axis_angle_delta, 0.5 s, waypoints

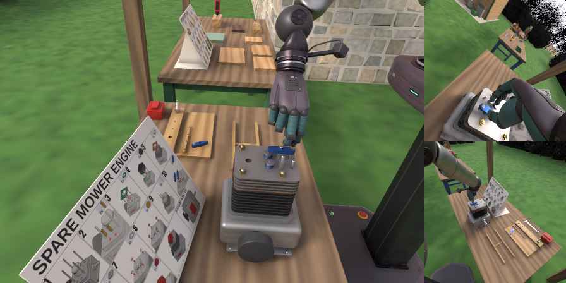R 503 267 277, 2 1 -100, 1 100 1, 17, tips 15 31 124, 24 63 125, 6 63 125, -10 40 66, -21 39 59. Base. Camera 649 786 628, 4 -81 -59, -100 -6 3

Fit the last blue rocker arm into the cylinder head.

position: -1.5 -6.8 0.1; rotation: 0.00 0.01 -1.00 35.1; gripper: 2.4; thumb: 0.0 -0.4 0.0; index: 0.0 0.4 0.0; middle: 0.0 0.4 0.0; ring: 0.0 0.0 0.0; little: 0.0 0.0 0.0
base: 0.0 0.0 0.0
